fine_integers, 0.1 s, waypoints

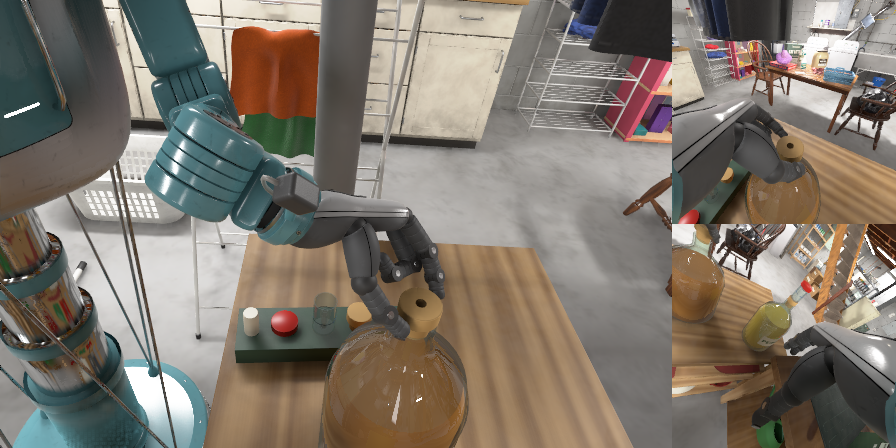R 385 -140 335, 0 0 -100, 100 0 0, 96, tips 15 -12 123, 21 106 124, 4 106 125. L 580 179 305, 71 0 -71, -1 -100 0, 29, tips 16 -17 124, 16 -77 126, 6 -44 68. Base. Camera 682 -91 622, -46 61 -64, 76 65 7
38491,-13971,33463,-22221,-22203,6,9600,1501,-1199,12308,2122,10561,12426,403,10631,12534,58009,17869,30486,28989,-102,12045,2873,1598,-1666,12426,1552,-7670,12568,637,-4406,6751,0,0,0

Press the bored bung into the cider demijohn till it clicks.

38496,-13972,33463,-22225,-22200,4,9600,1500,-1198,12308,2123,10560,12426,403,10630,12534,58013,17871,30691,28987,-101,12051,2963,1505,-1677,12426,1556,-7742,12565,637,-4355,7287,-13,-21,0
